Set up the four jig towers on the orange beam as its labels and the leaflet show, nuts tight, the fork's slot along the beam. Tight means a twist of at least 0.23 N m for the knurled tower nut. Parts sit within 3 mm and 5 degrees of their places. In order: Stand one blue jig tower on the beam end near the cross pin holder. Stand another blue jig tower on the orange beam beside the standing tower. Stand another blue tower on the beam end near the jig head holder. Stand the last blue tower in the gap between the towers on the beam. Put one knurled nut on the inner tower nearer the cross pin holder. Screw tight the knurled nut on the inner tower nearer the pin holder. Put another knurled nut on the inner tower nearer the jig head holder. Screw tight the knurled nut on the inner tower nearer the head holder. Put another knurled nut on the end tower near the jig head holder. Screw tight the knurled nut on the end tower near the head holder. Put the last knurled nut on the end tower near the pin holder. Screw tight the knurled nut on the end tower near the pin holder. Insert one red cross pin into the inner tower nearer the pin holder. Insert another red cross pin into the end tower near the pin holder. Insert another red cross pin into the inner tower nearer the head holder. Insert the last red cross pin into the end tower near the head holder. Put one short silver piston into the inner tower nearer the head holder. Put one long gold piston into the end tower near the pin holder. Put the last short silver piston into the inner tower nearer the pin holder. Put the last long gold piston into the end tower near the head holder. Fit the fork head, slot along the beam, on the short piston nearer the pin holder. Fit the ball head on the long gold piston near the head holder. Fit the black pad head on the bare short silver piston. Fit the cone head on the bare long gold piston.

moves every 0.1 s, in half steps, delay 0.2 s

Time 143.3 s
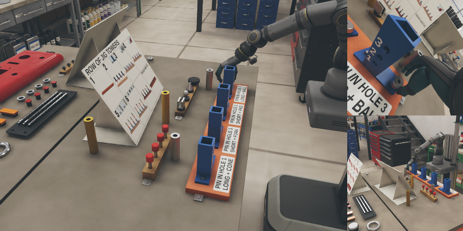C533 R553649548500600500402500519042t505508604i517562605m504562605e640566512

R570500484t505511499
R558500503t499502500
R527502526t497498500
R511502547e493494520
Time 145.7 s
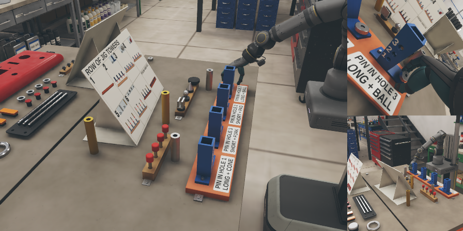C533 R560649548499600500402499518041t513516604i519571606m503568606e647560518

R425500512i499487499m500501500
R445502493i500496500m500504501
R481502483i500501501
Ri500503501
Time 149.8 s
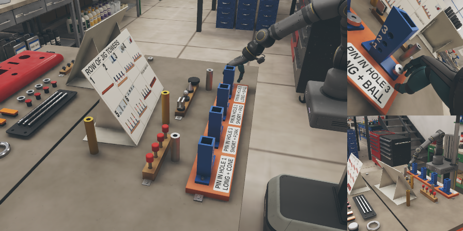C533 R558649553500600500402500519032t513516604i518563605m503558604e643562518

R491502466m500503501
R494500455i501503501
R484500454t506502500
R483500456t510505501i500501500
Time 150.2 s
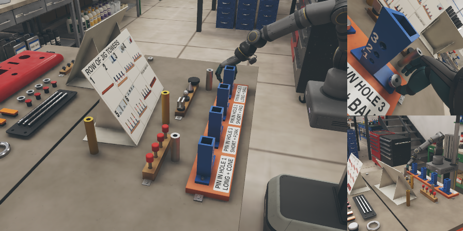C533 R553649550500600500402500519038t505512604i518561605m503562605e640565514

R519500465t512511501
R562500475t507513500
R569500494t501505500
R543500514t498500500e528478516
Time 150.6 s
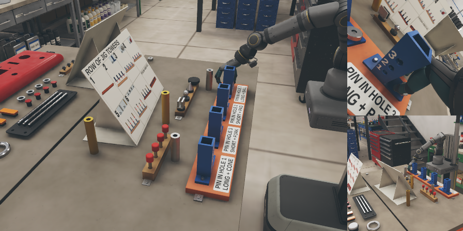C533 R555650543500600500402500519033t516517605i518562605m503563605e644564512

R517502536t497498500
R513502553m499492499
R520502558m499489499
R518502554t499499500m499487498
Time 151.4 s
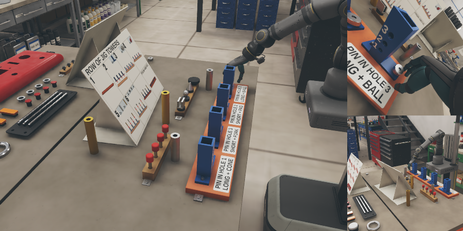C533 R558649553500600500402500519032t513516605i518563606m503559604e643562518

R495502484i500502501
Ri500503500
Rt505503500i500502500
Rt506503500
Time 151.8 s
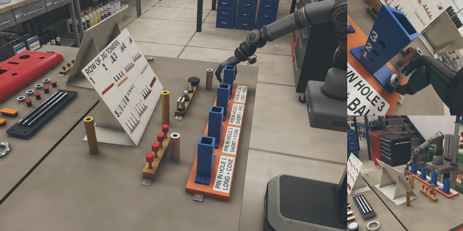C533 R554650551500600500402500519035t508514604i517562606m503562605e640565516

Rt507503500
Rt508503500
R496500489t509504500
R493500472t510504500
R485500460e502514471
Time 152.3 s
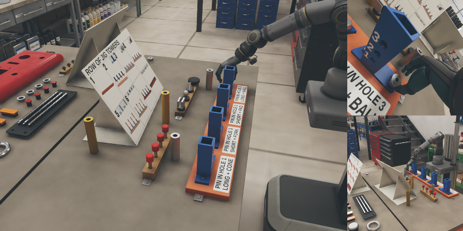C533 R554650551500600500402500519036t508515604i517563606m503562605e640565516

R478500455t512507500
R497500460t512512499
R544500469t507514499
R571500483t498503500
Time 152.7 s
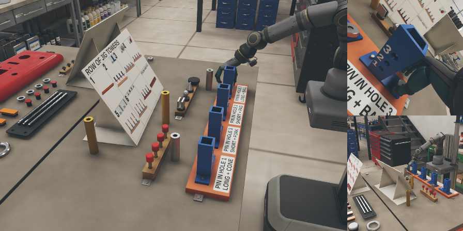C533 R552650545500600500402500519035t518516605i517563606m503562605e640567512

R558500503t494498501
R527502526t493496501
R511502547t496497500
R516502558m499491499
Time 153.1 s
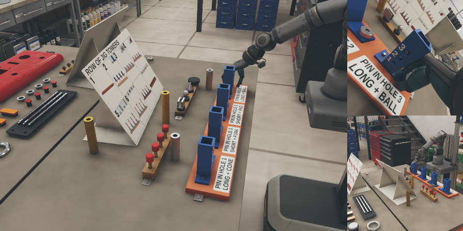C533 R560650543499600500402499519036t515518605i517563606m505570606e648561515

R525502557m498488498
R501502548i499494499m499487497e480504509
R449500532i498488499m500492498e443534482
R425502512i499487499m500501500
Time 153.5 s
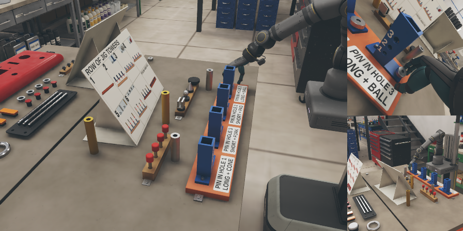C533 R562650552499600500402499519037t513516605i518571606m503561605e647560520

R445504493i500495500
R479502476i501500500m500504501
R494498459i501503500
R489500453
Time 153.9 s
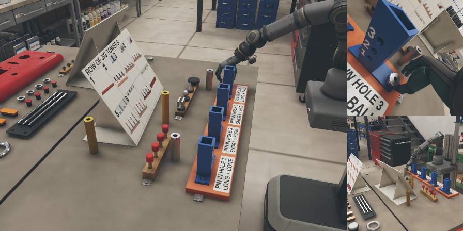C533 R553650552500600500402500519035t510514604i518560605m503561605e639565516

R480500454t507504500
R498500462t511509500
R543498467t510513500
R569500483t506512499
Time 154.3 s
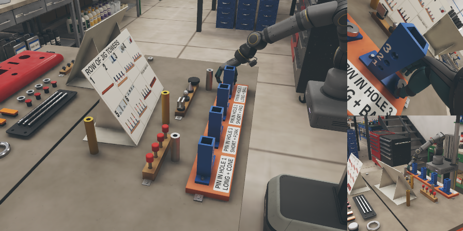C533 R552650545500600500402500519040t512510605i518562605m503562605e640566512

R558500503t500502500
R528502528t497498500e511486519
R511504547
R516502558m499492499
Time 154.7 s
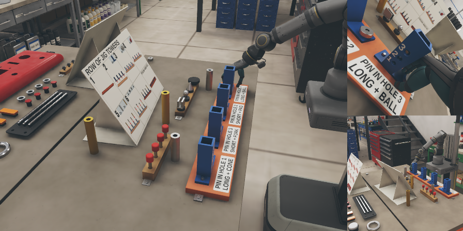C533 R560650543499600500402499519035t515519604i518562605m505569606e648561515

R523502558m498488498
R501502553t499499500i498496500m498486498
R453500542i496489500m499487498
R428500515i497487499m500498500
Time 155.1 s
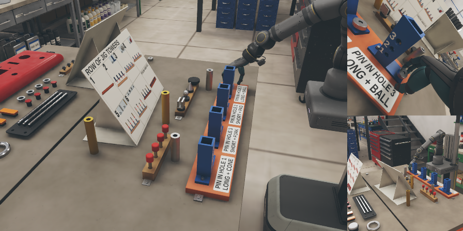C533 R561650551499600500402499519038t513516604i520572606m503562605e647560520

R445502493i499495499m500503500
R478502474i500501500m500505501
R494500459
R490500452t504503500
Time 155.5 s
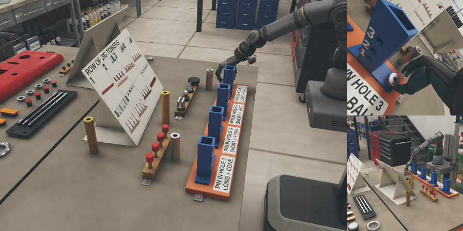C533 R553650552500600500402500519035t509514604i517560605m503561605e639565516

R480500454t509503501e498516469
R501500455e513504474
R547498454t521506502e548480488
R572500460t526509502
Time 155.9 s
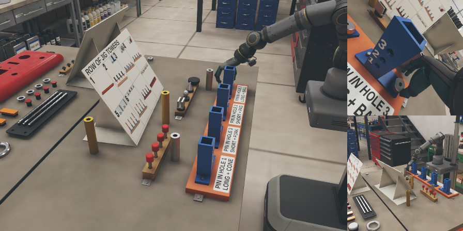C533 R552650548500600501402500519039t494511602i518562605m503563605e640566513

R563500493t518510500
R539502526t501502500
R523502547t495498500m500494499
R518502562t493497500m499488498
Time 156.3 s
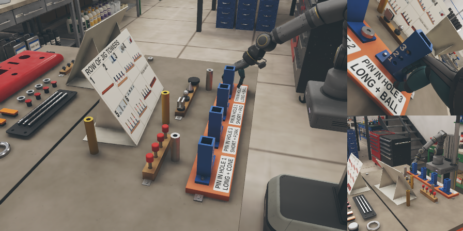C533 R561650542499600500402499518036t520519604i518562605m504572607e648561515

R513502569m498484497
R488502570m497480497
R443500561m497476496
R430502539i492492499m498478495
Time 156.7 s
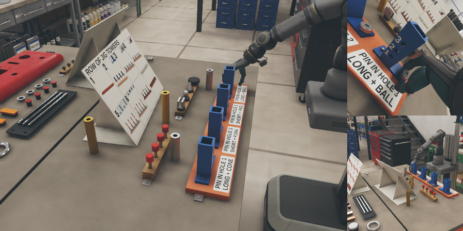C533 R561650548499600500401499516043t513516604i525570606m505573606e647560520

R448504491m499499499
R481504476i499499500m499507502
hold
Ri501500500
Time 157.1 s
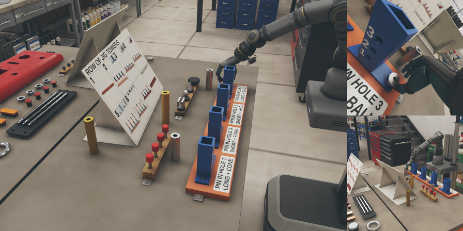C533 R553650552500600500402500519033t509515604i517562605m503558603e639565517

Rt506501501m500502501
hold
Rt508502500
R499500494t509502500e499504491
R496500477t510503500
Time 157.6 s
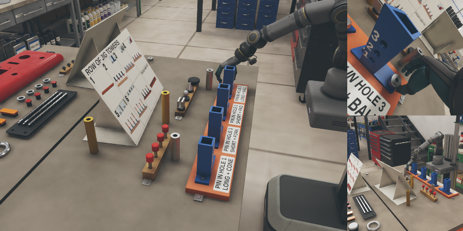C533 R553650552500600501402500519035t508515604i518562605m503562606e640565517

R491500461t511503500
R482500455t512503500
R484500454t516504501
R521498453t521507501
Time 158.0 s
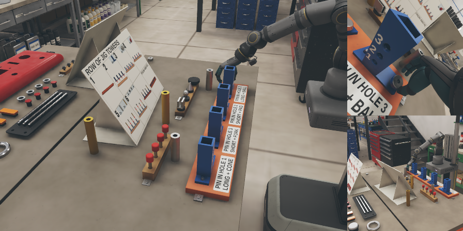C533 R553650549500600501402500519038t501512603i518562605m503562606e640566514

R562498456t524513501
R572502488t508510499
R552502513t495501500
R529502537t491498500e510488522
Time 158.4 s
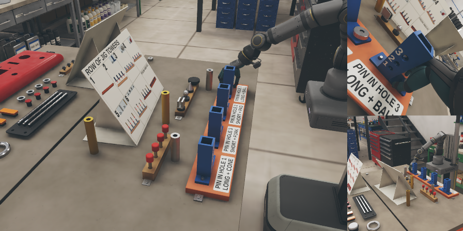C533 R559650542499600500402499519033t522519604i518562605m503565606e647562514

R518502554t492497500m499491498
R515502568m498487498
R504502570m497481497
R465500567m496478496
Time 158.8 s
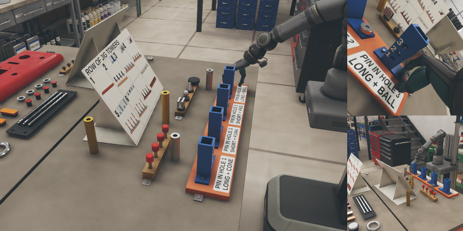C533 R561650545499600499401499516041t513517604i521562605m507577607e648560518

R429502556m498475495
R436504529i491494500m499481495
R464504482m500501501
R491502461i499500500m500508503
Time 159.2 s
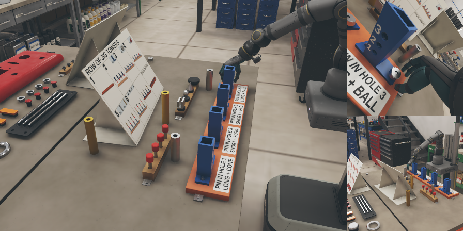C533 R554650554500600500402500518030t513516604i518563605m504554602e640564518

R496500454m500509503
R486500453t507500501
R485500455t511502501
R519498458t516506501e528494481
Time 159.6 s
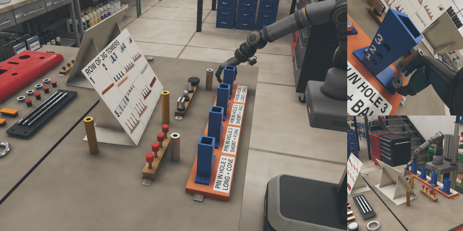C533 R553650549500600501402500519039t500511603i517563605m503562605e640565515

R562498459t519511501e560470495
R571500486t513512499e560466511
R557502513t501503500
R531502537t497499500
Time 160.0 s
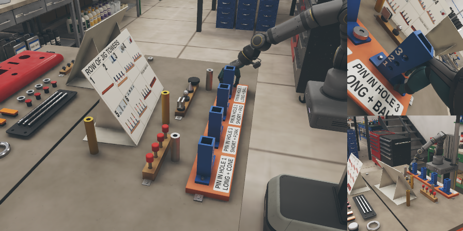C533 R559650542499600500402499519034t516517604i517563605m503564606e647562513

R521502555m499491498
R515502568t497498500m498487498
R506502573m495482497
R492502570i498499500m495477496
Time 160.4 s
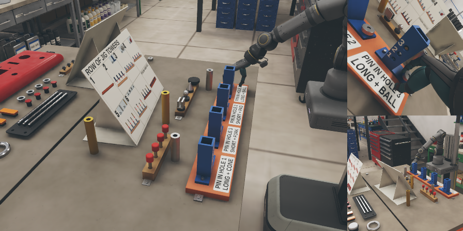C533 R562650545499600499401499516042t514516604i520563605m508578606e649559519

R478502564i495500500m495474495
R503500501498502501500t499495500i491505500m496479495 B500500500
R512500465i492498499m499498499
Rt500496500i498502499m500510502
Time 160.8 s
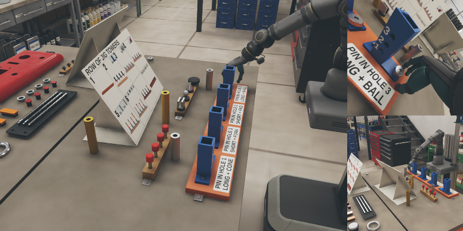C533 R560650553500600499401500517033t513515604i519566606m503556602e645560521

Rm501511503
Ri504490500m501511502
R499498487501498497500i504488500m501511502
R496492486501500497500i504486500m502511502
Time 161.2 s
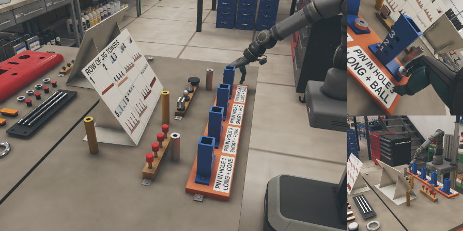C533 R562649549499600499401499517045t513511604i514577604m502561603e648559521

R487486489502500496500i503484500m502508502
R474478495i502483500m503504501
R470478504i501484499m503500500
Ri500490499m501496499
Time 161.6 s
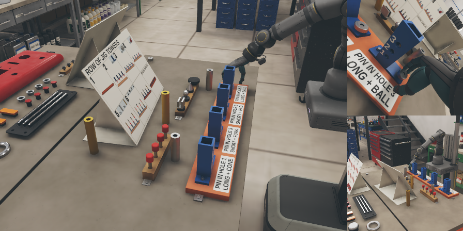C533 R560648547500600500402500517047t513511604i518567605m503573606e647560517

R487494505500500500500i500503500m500495499
R495498503i500508501
Ri500508501m499498500
Ri500505501m499499500
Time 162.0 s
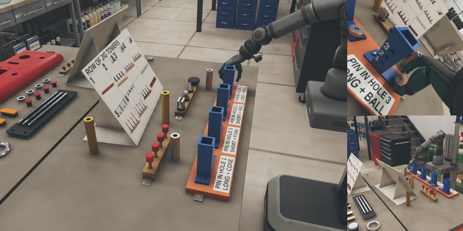C533 R557646547501600500402501517042t513511604i518563605m504569605e645562516

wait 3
R499498503
hold
hold
R499500503
hold
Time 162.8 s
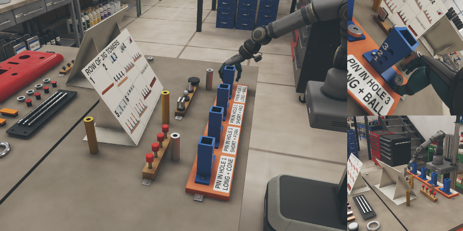C533 R557646548501600500402501517045t513511604i518568606m503568605e645562516

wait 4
R501498502t500494500i499505500m500505500
R502494503
R505484509t500495500
R510476517
R523476540500498500500e517486520
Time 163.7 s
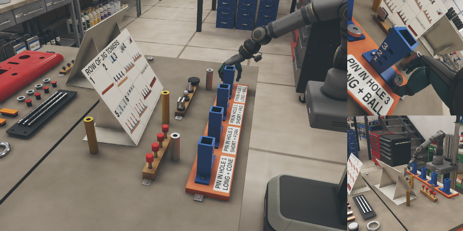C533 R557645548501600500402501517053t513507604i517572606m503572605e646562516

R538484564500496500500e521478539
R552492588500494500500e525474557
R563496602500494500500e527474570
R568498611500494500500e527478570
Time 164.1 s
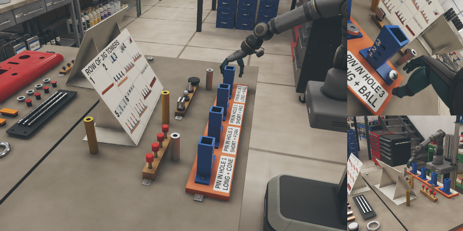C533 R561642555500600500401500516055t513506604i517572606m503573605e649558522

R566498607500494500500e521484559
R549500578
hold
hold
